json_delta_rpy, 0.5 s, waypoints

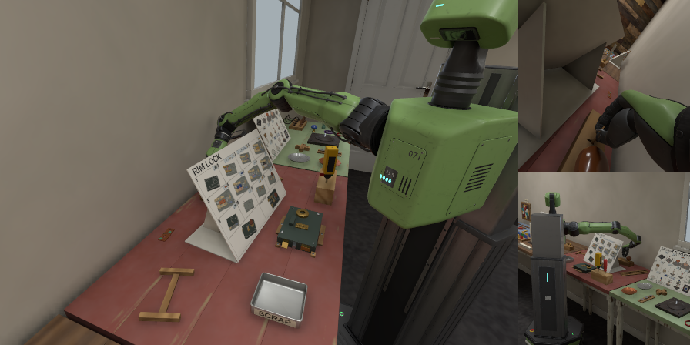R 372 -583 85, 11 12 -99, 66 73 16, 0, tips 15 39 125, 25 54 126, 6 53 126, -10 40 66. Base. Camera 571 294 550, -36 -82 -45, -92 39 3

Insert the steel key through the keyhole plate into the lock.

{"arm": {"position": {"x": -0.1, "y": -0.6, "z": 12.7}, "rotation": {"roll": 0.2, "pitch": 0.0, "yaw": 0.1}, "thumb": {"thumb_x": 0.9, "thumb_y": 12.1, "thumb_z": -4.7}, "index": {"index_x": -2.6, "index_y": -7.6, "index_z": -3.0}, "middle": {"middle_x": -0.9, "middle_y": -8.5, "middle_z": -3.6}, "ring": {"ring_x": 0.0, "ring_y": 0.0, "ring_z": -3.0}}, "base": {"forward": -0.3, "left": 0.0, "turn_left": 0.0}}
